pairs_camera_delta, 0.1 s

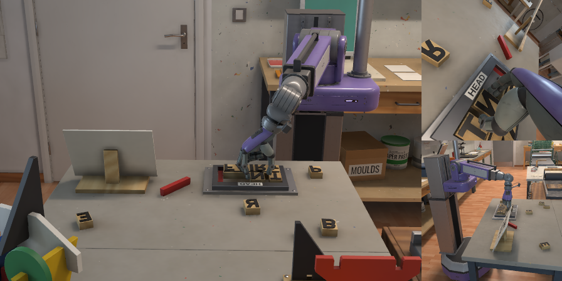R 138 94 1583, 17 93 33, -98 15 8, 47, tips 15 16 122, 24 78 123, 7 78 123, -9 31 78, -18 32 70. Base. Camera 673, 0 -94 -34

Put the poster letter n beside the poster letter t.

position x=+13 y=+0 z=-1 grip=-1 thumb thumb_x=+0 thumb_y=-1 thumb_z=+0 index index_x=+0 index_y=+0 index_z=+0 ring ring_x=+0 ring_y=+0 ring_z=+0 little little_x=+0 little_y=+0 little_z=+1 | base forward=+0 left=+0 turn_left=+0.0
